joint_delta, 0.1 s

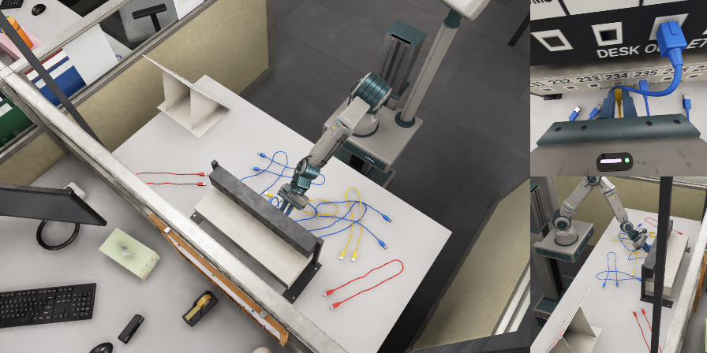R joints -24 33 -28 119 -36 -17 46, 650 11 96, 70 0 -72, -2 -100 -1, 13. Torso joints 498. Base. Camera 1088 348 1431, -35 -33 -88, -63 77 -4

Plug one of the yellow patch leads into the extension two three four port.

R507507506486497503504487 B500500500
